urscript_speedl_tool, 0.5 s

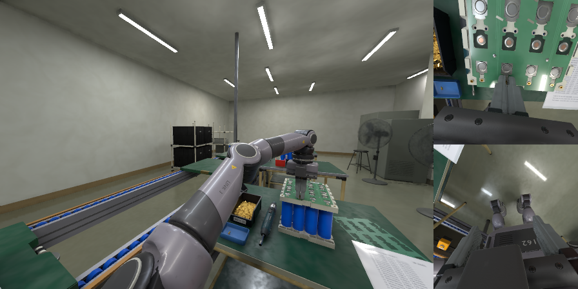R 263 49 11, 0 100 0, 30 0 -95, 94. L 311 242 516, 0 100 0, 81 0 -59, 4. Camera 407, 0 11 99, 100 0 0

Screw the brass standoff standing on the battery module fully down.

speedl(in_tool([0.000, 0.000, 0.000, 0.00, 0.00, 0.00]), a=5) # right
rq_move(0) # right
speedl(in_tool([0.002, 0.001, 0.000, 0.00, -0.01, 2.02]), a=5) # left
rq_move(254) # left
